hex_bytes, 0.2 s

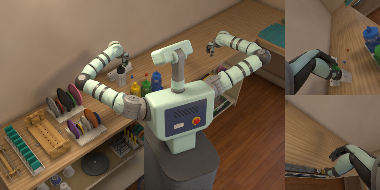R 452 1158 1661, 0 100 1, -23 -1 97, 30, tips 13 18 104, 20 61 105, 6 61 105. L -109 1146 1525, -1 100 0, -34 0 -94, 9, tips 13 -27 104, 20 -48 106, 5 -50 105. Base. Camera 1361, 0 68 73, 100 0 0

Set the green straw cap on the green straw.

7FF7FC7FE800800800A01800800800800800800800800800A5083A7EF8087FD933FFF800800800800800800800800800800800800
